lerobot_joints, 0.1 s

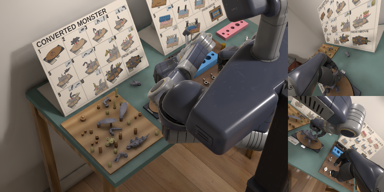R joints 84 -22 -42 138 12 -95 -43, 317 -273 136, 0 0 -100, 100 0 0, 6, tips 15 32 125, 15 62 126, 6 44 74, -10 40 66, -21 39 60. L joints -39 58 -50 36 4 -105 124, 482 -117 64, 9 4 -100, -51 -86 -8, 7, tips 15 -31 124, 15 -63 126, 6 -43 71, -10 -42 63, -22 -39 59. Torso joints 648. Base. Camera -402 787 1345, 50 -46 -73, -66 -75 1
{"right_j1.pos": 83.6, "right_j2.pos": -21.7, "right_j3.pos": -42.3, "right_j4.pos": 137.8, "right_j5.pos": 11.9, "right_j6.pos": -94.8, "right_j7.pos": -42.9, "right_grip.pos": 6, "right_thumb_x.pos": 15.1, "right_thumb_y.pos": 31.9, "right_thumb_z.pos": 124.7, "right_index_x.pos": 15.3, "right_index_y.pos": 62.0, "right_index_z.pos": 125.8, "right_middle_x.pos": 6.3, "right_middle_y.pos": 44.1, "right_middle_z.pos": 74.2, "right_ring_x.pos": -9.5, "right_ring_y.pos": 40.5, "right_ring_z.pos": 65.8, "right_little_x.pos": -21.5, "right_little_y.pos": 39.0, "right_little_z.pos": 59.7, "left_j1.pos": -39.1, "left_j2.pos": 57.8, "left_j3.pos": -49.6, "left_j4.pos": 36.4, "left_j5.pos": 4.4, "left_j6.pos": -105.4, "left_j7.pos": 123.7, "left_grip.pos": 7, "left_thumb_x.pos": 14.8, "left_thumb_y.pos": -31.3, "left_thumb_z.pos": 124.5, "left_index_x.pos": 15.4, "left_index_y.pos": -62.7, "left_index_z.pos": 125.6, "left_middle_x.pos": 6.4, "left_middle_y.pos": -43.4, "left_middle_z.pos": 70.6, "left_ring_x.pos": -9.7, "left_ring_y.pos": -41.9, "left_ring_z.pos": 63.4, "left_little_x.pos": -21.6, "left_little_y.pos": -39.1, "left_little_z.pos": 58.8, "t1.pos": 648.2, "forward.pos": 0.0, "left.pos": 0.0, "turn_left.pos": 0.0}

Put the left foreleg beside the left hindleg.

{"right_j1.pos": 83.6, "right_j2.pos": -21.7, "right_j3.pos": -42.3, "right_j4.pos": 137.8, "right_j5.pos": 11.9, "right_j6.pos": -94.8, "right_j7.pos": -42.9, "right_grip.pos": 6, "right_thumb_x.pos": 15.0, "right_thumb_y.pos": 32.0, "right_thumb_z.pos": 124.7, "right_index_x.pos": 15.1, "right_index_y.pos": 62.0, "right_index_z.pos": 125.7, "right_middle_x.pos": 6.2, "right_middle_y.pos": 44.1, "right_middle_z.pos": 74.3, "right_ring_x.pos": -9.5, "right_ring_y.pos": 40.5, "right_ring_z.pos": 65.1, "right_little_x.pos": -21.3, "right_little_y.pos": 38.9, "right_little_z.pos": 59.7, "left_j1.pos": -38.4, "left_j2.pos": 58.4, "left_j3.pos": -49.4, "left_j4.pos": 38.6, "left_j5.pos": 4.2, "left_j6.pos": -107.7, "left_j7.pos": 122.8, "left_grip.pos": 8, "left_thumb_x.pos": 14.9, "left_thumb_y.pos": -31.5, "left_thumb_z.pos": 124.5, "left_index_x.pos": 14.6, "left_index_y.pos": -62.7, "left_index_z.pos": 125.6, "left_middle_x.pos": 6.2, "left_middle_y.pos": -43.4, "left_middle_z.pos": 72.0, "left_ring_x.pos": -9.7, "left_ring_y.pos": -41.9, "left_ring_z.pos": 64.8, "left_little_x.pos": -21.3, "left_little_y.pos": -39.2, "left_little_z.pos": 58.6, "t1.pos": 648.2, "forward.pos": 0.1, "left.pos": -0.1, "turn_left.pos": 0.0}
